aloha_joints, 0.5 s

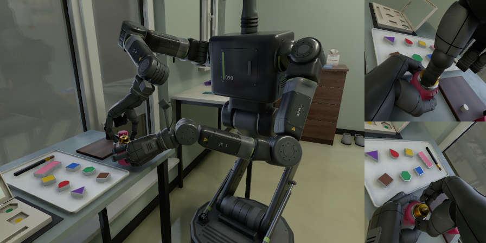R joints 112 20 -116 95 71 -86 118, 553 -119 87, -1 0 -100, 74 -67 -1, 32, tips 15 23 124, 24 70 125, 6 71 126, -10 41 61, -22 39 55. L joints 37 5 -43 89 22 -40 75, 554 -134 33, 9 -89 -46, -99 -10 0, 36, tips 15 -19 124, 24 -68 125, 6 -73 125, -11 -43 56, -22 -42 51. Torso joints 229. Base. Camera 932 493 369, -69 -65 -32, -68 73 -2
[0.638, 0.085, -0.748, 1.561, 0.392, -0.691, 1.314, 0.38, 0.015, -0.019, 0.124, 0.024, -0.068, 0.125, 0.006, -0.073, 0.125, -0.011, -0.043, 0.056, -0.022, -0.042, 0.051, 1.956, 0.350, -2.017, 1.653, 1.231, -1.492, 2.059, 0.33, 0.015, 0.023, 0.124, 0.024, 0.070, 0.125, 0.006, 0.071, 0.126, -0.010, 0.041, 0.061, -0.022, 0.039, 0.055, 0.229, 0.000, 0.000, 0.000]

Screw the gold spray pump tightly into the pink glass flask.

[0.636, 0.085, -0.749, 1.553, 0.395, -0.684, 1.312, 0.22, 0.014, -0.037, 0.120, 0.023, -0.064, 0.124, 0.006, -0.062, 0.121, -0.010, -0.043, 0.056, -0.022, -0.042, 0.051, 1.990, 0.640, -2.075, 1.796, 1.189, -0.814, 1.057, 0.34, 0.015, 0.023, 0.124, 0.024, 0.070, 0.125, 0.006, 0.071, 0.126, -0.010, 0.041, 0.065, -0.021, 0.039, 0.059, 0.231, 0.000, 0.000, 0.000]
